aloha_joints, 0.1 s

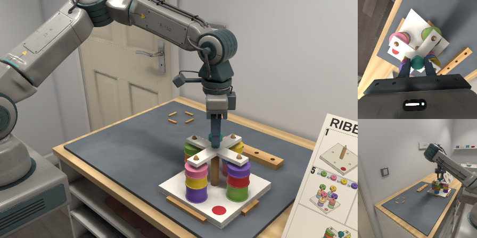R joints -5 56 -75 96 57 74 146, 463 -344 176, 0 0 -100, 75 67 0, 34. Torso joints 574. Base. Camera -145 -838 597, 63 65 -43, 71 -71 -3
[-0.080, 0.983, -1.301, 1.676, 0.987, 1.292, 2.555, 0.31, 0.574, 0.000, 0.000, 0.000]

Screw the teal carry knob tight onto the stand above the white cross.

[-0.080, 0.983, -1.301, 1.676, 0.987, 1.292, 2.555, 0.41, 0.574, 0.000, 0.000, 0.000]
